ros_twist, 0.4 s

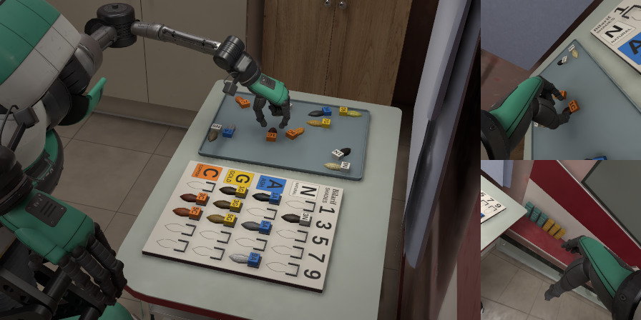R 420 -350 329, 0 0 -100, 100 0 0, 96, tips 15 -12 123, 21 106 124, 4 106 125, -13 107 122, -28 104 102. L 515 451 48, 3 13 -99, -99 -9 -4, 16, tips 15 -25 124, 15 -69 126, 6 -44 74, -10 -40 66, -21 -40 59. Base. Camera 752 -830 950, -19 76 -62, 97 26 2

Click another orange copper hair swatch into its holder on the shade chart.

right_twist: {linear: {x: 0.000, y: 0.000, z: 0.000}, angular: {x: 0.00, y: 0.00, z: 0.00}}
right_gripper: {position: 0.096}
right_thumb: {thumb_x: 0.000, thumb_y: 0.000, thumb_z: 0.000}
right_index: {index_x: 0.000, index_y: 0.000, index_z: 0.000}
right_middle: {middle_x: 0.000, middle_y: 0.000, middle_z: 0.000}
right_ring: {ring_x: 0.000, ring_y: 0.000, ring_z: 0.000}
right_little: {little_x: 0.000, little_y: 0.000, little_z: 0.000}
left_twist: {linear: {x: 0.002, y: -0.026, z: -0.055}, angular: {x: 0.00, y: 0.00, z: 0.00}}
left_gripper: {position: 0.014}
left_thumb: {thumb_x: -0.001, thumb_y: -0.004, thumb_z: 0.000}
left_index: {index_x: 0.000, index_y: 0.006, index_z: 0.000}
left_middle: {middle_x: 0.000, middle_y: 0.000, middle_z: 0.000}
left_ring: {ring_x: 0.000, ring_y: 0.000, ring_z: 0.000}
left_little: {little_x: 0.000, little_y: 0.000, little_z: 0.000}
cmd_vel: {linear: {x: 0.000, y: 0.000}, angular: {z: 0.000}}
